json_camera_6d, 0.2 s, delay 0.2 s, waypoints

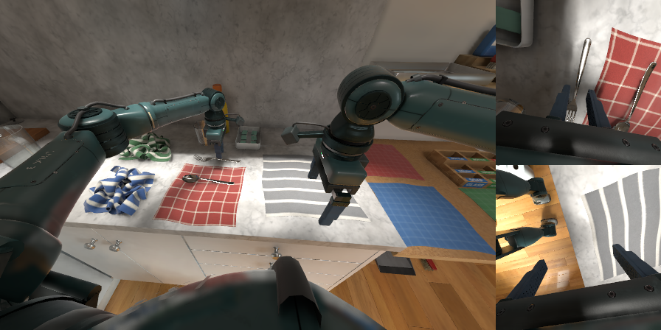R 153 63 356, -1 74 68, 9 -67 73, 110. L -111 -49 655, -1 74 67, -8 67 -74, 28. Base. Head 12 42. Camera 1359, 0 -74 -67
{"right": {"position": [0.153, 0.063, 0.356], "rotation": [-0.995, -0.068, 0.066, 0.095, -0.673, 0.733], "gripper": 0.110}, "left": {"position": [-0.111, -0.049, 0.655], "rotation": [0.996, 0.061, -0.058, -0.084, 0.670, -0.738], "gripper": 0.028}, "base": [0.000, 0.000, 0.000], "head": [0.209, 0.733]}

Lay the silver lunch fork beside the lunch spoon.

{"right": {"position": [0.153, 0.064, 0.356], "rotation": [-0.995, -0.075, 0.059, 0.094, -0.680, 0.727], "gripper": 0.110}, "left": {"position": [-0.111, -0.044, 0.659], "rotation": [0.997, 0.060, -0.057, -0.083, 0.671, -0.736], "gripper": 0.028}, "base": [0.000, 0.000, 0.000], "head": [0.211, 0.733]}
